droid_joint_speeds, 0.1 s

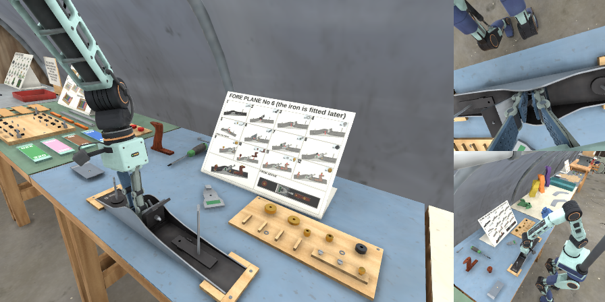R joints -52 29 -19 119 -2 41 36, 366 186 39, 0 -22 -98, 0 98 -22, 10. Torso joints 310. Base. Camera 100 -257 423, 74 53 -41, 60 -80 4

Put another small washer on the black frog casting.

[0.00, -0.01, 0.00, 0.00, 0.00, 0.00, 0.00, 0.82, 0.000, 0.000, 0.000, 0.00]
